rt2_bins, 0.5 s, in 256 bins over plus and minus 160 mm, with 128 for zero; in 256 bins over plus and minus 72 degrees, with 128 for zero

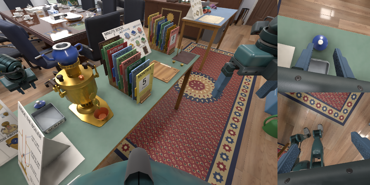R 344 -262 355, 0 0 -100, 1 -100 0, 110. L 579 564 149, 31 37 -88, 77 -64 0, 42. Base. Head 0 45. Camera 111 0 587, 71 0 -70, 0 -100 0

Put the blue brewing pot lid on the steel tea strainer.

0 128 128 88 128 128 128 0 128 128 89 128 128 128 157 128 128 128 128 128
